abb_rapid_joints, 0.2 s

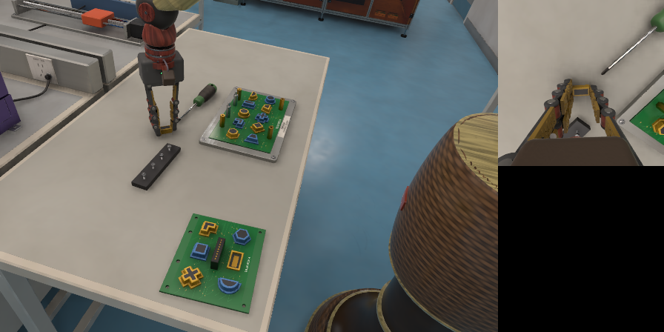R joints -6 56 19 55 0 51 46, 792 74 26, 0 0 -100, -64 -77 0, 29. Torso joints 261. Camera 335 660 531, 27 -71 -65, -90 -43 11
MoveAbsJ [-5.5,55.9,18.5,54.7,-0.1,50.6,45.7], vmax, fine, tool0;
g_MoveTo 29.0;
Set_torso [260.8];

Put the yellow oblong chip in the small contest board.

MoveAbsJ [-5.9,53.8,18.9,56.2,-0.2,50.8,45.3], vmax, fine, tool0;
g_MoveTo 19.0;
